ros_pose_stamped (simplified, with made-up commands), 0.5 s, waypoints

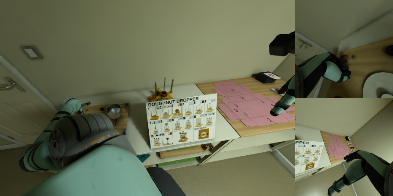R 404 11 482, 0 0 -100, 100 0 0, 81, tips 13 -10 103, 18 89 104, 3 90 105. L -57 759 73, -1 0 -100, 16 -99 -1, 9, tips 13 -29 104, 18 -50 105, 3 -49 105. Base. Head 52 41. Camera 70 69 654, 42 59 -69, 79 -61 -4
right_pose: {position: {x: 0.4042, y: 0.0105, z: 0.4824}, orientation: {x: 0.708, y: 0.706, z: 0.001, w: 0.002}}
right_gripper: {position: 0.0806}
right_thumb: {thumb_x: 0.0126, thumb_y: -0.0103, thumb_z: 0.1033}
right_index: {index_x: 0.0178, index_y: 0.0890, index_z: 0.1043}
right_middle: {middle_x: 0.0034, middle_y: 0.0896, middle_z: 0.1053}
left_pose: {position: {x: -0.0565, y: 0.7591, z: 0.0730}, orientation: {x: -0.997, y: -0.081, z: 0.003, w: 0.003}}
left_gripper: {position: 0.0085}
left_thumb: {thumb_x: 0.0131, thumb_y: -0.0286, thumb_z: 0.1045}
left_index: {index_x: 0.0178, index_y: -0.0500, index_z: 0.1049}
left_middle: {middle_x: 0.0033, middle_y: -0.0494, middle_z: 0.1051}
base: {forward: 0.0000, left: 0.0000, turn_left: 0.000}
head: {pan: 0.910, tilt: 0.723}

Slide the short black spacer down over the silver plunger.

right_pose: {position: {x: 0.4047, y: 0.0105, z: 0.4822}, orientation: {x: 0.708, y: 0.706, z: 0.001, w: 0.001}}
left_pose: {position: {x: 0.0363, y: 0.7182, z: 0.1324}, orientation: {x: -1.000, y: -0.017, z: 0.001, w: 0.001}}
left_gripper: {position: 0.0000}
left_thumb: {thumb_x: 0.0131, thumb_y: -0.0361, thumb_z: 0.1025}
left_index: {index_x: 0.0178, index_y: -0.0465, index_z: 0.1039}
left_middle: {middle_x: 0.0033, middle_y: -0.0454, middle_z: 0.1041}
base: {forward: 0.0001, left: -0.0002, turn_left: 0.000}
